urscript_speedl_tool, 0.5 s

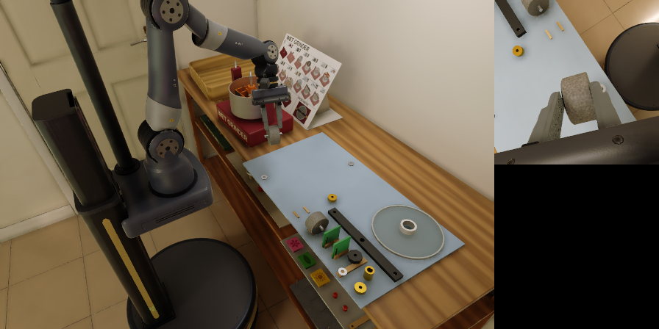R 40 611 904, 8 89 -45, -99 0 -17, 34. Base. Camera 841, -5 65 76, 100 7 0

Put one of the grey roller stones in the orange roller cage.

speedl(in_tool([-0.126, 0.030, -0.202, 0.59, 0.04, -1.13]), a=5)
rq_move(254)
set_base([0.000, 0.000, 0.000])
